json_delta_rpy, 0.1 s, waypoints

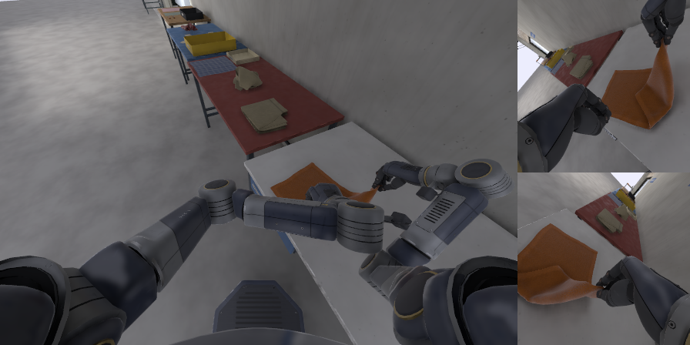R 440 -416 985, 8 4 -100, 90 44 9, 0, tips 14 38 125, 22 53 127, 1 51 126, -13 47 122, -27 49 109. L 345 -192 1010, 9 -1 -100, -99 8 -9, 0, tips 16 -47 121, 22 -52 126, 5 -44 122, -13 -50 122, -27 -52 109. Base. Head 0 52. Camera 108 -3 1482, 62 0 -78, 0 -100 0

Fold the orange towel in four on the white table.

{"right": {"position": {"x": 6.0, "y": 4.0, "z": -4.0}, "rotation": {"roll": -0.3, "pitch": 0.7, "yaw": 0.0}, "thumb": {"thumb_x": 7.8, "thumb_y": 44.3, "thumb_z": -25.0}, "index": {"index_x": -4.1, "index_y": -27.4, "index_z": -13.2}, "middle": {"middle_x": 4.0, "middle_y": -12.9, "middle_z": -7.0}, "ring": {"ring_x": 0.0, "ring_y": 0.5, "ring_z": 0.0}, "little": {"little_x": 0.1, "little_y": 0.0, "little_z": 0.0}}, "left": {"position": {"x": 6.0, "y": 4.0, "z": -4.0}, "rotation": {"roll": 0.0, "pitch": 0.0, "yaw": 0.5}, "thumb": {"thumb_x": 1.0, "thumb_y": -14.0, "thumb_z": -7.0}, "index": {"index_x": -2.0, "index_y": 15.0, "index_z": -6.0}, "middle": {"middle_x": -1.0, "middle_y": 0.0, "middle_z": 0.0}, "ring": {"ring_x": 0.0, "ring_y": -0.4, "ring_z": 0.1}, "little": {"little_x": 0.0, "little_y": -0.4, "little_z": 0.0}}, "base": {"forward": 0.2, "left": 0.0, "turn_left": 0.0}, "head": {"pan": -0.1, "tilt": 0.0}}
